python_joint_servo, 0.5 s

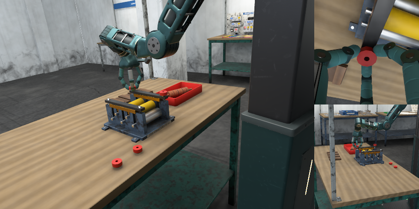R joints -14 31 73 -42 -109 -90, 536 45 134, 0 -1 -100, -3 100 -1, 25, tips 0 -20 151, 18 10 151, -18 10 151. Torso joints 823. Base. Camera -323 510 411, 77 -53 -36, -59 -80 -9
arm.servo_j([-0.252, 0.542, 1.280, -0.732, -1.904, -1.564])
arm.gripper.move(0.025)
arm.move_thumb(0.000, -0.020, 0.151)
arm.move_index(0.018, 0.010, 0.151)
arm.move_middle(-0.018, 0.010, 0.151)
torso.move(0.823)
base.move(0.000, 0.000, 0.000)

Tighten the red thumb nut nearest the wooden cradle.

arm.servo_j([-0.255, 0.546, 1.279, -0.733, -1.909, -1.563])
arm.gripper.move(0.023)
arm.move_thumb(0.000, -0.022, 0.151)
arm.move_index(0.019, 0.011, 0.152)
arm.move_middle(-0.019, 0.011, 0.152)
